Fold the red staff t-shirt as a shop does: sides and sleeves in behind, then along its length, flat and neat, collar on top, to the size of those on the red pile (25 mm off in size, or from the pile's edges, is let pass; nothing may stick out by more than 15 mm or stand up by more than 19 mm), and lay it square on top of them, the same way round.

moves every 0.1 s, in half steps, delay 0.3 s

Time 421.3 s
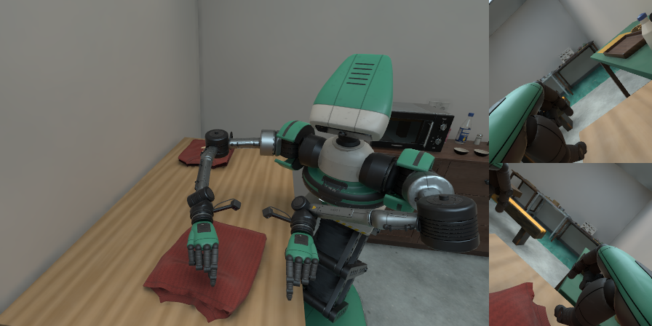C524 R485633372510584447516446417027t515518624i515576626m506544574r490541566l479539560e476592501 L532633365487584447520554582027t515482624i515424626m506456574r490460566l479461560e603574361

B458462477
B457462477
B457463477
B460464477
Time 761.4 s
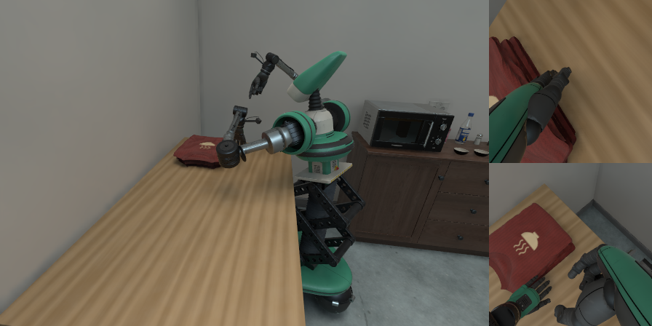C524 R513566628474573436466554576027t515518624i515576625m506543574r490540566l479539559e601559673 L494636583482585451493449414029t555396575i527357597m505347602r483355597l460376584e487607508

hold
hold
L497498500
L494498500
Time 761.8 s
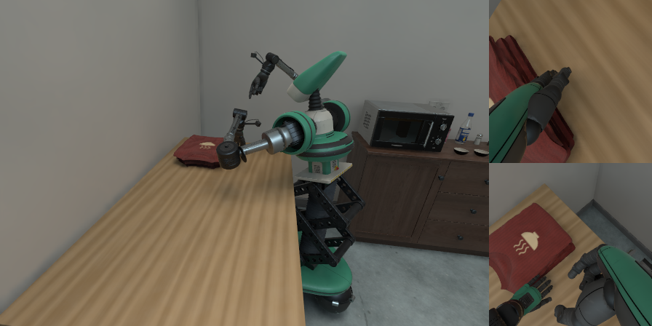C524 R513566628474573436466554576027t515518624i515576625m506543574r490540566l479539559e601559673 L494639583482585451493449414029t555396575i527357597m505347602r483355597l460376584e488608508

L492498501
L492498501
L492498501
L492498501
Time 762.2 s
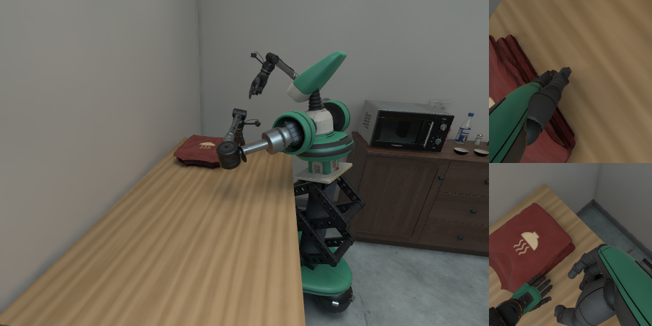C524 R513566628474573436466554576027t515518624i515576625m506543574r490540566l479539559e601559673 L493639583482585451493449414029t555396575i527357597m505347602r483355597l460376584e488608508

L490498502
L492498501
L493500502
L494500500
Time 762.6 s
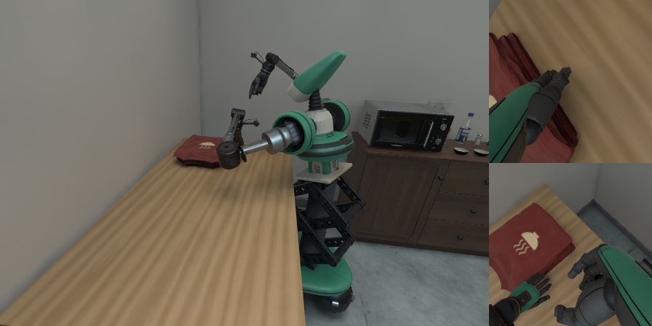C524 R513566628474573436466554576027t515518624i515576625m506543574r490540566l479539559e601559673 L491639584482585451493449414029t555396575i527357597m505347602r483355597l460376584e488608508

hold
hold
hold
L506500500500502503500
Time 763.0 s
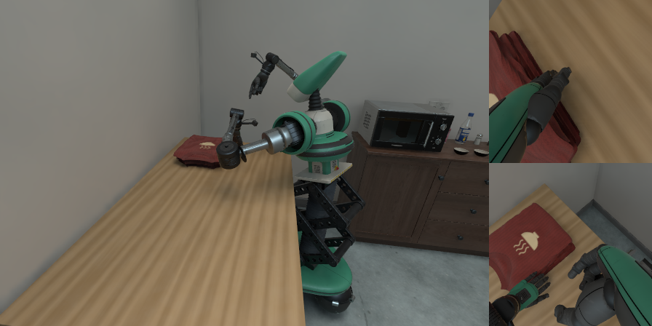C524 R513566628474573436466554576027t515518624i515576625m506543574r490540566l479539559e601559673 L490639584482585451493449414029t555396575i527357597m505347602r483355597l460376584e488608508

L510500498500504506500
L514504496501506508500
L513508498499506510500
L508510499499504507500
L503510500
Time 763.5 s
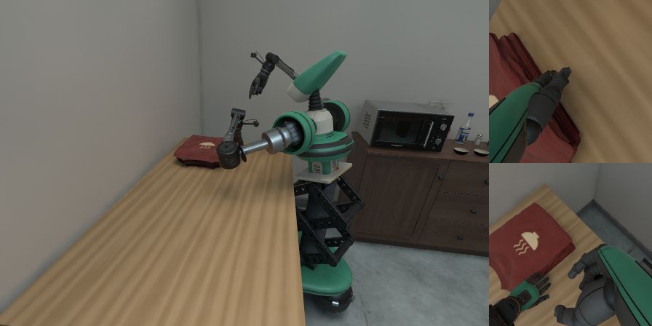C524 R513566628474573436466554576027t515518624i515576625m506543574r490540566l479539559e601559673 L491639584479585452493449414029t555396575i527357597m505347602r483355597l460376584e488608508

L498508499
L496504499
L494502500
L492500501
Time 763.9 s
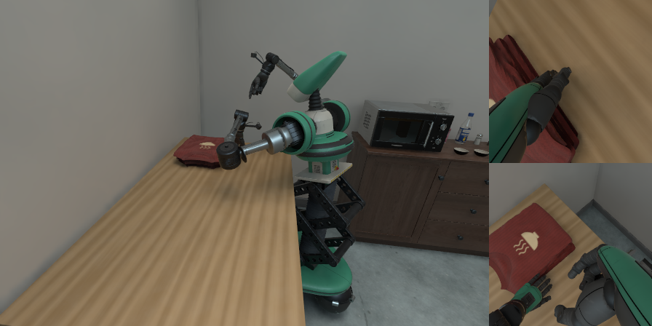C524 R513566628474573436466554576027t515518624i515576625m506543574r490540566l479539559e601559673 L492641584474584452493449414029t555396575i527357597m505347602r483355597l460376584e488609507

L493498502
L494496500
L494496500
L496494499
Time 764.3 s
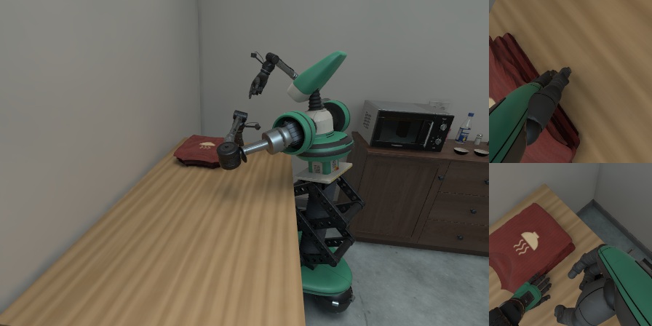C524 R513566628474573436466554576027t515518624i515576625m506543574r490540566l479539559e601559673 L490641584474584452493449415029t555396575i527357597m505347602r483355597l460376584e488609507

hold
L500498500
hold
hold
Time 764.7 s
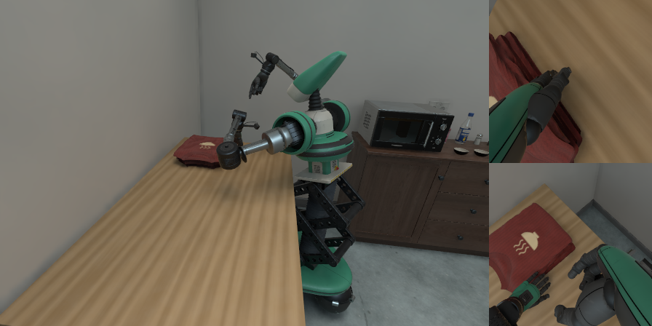C524 R513566628474573436466554576027t515518624i515576625m506543574r490540566l479539559e601559673 L489640584474584452493449414029t555396575i527357597m505347602r483355597l460376584e488608507

L510496498
L518492497
L518484497
L510478498e496488505
L501470498500502503500
L498466499
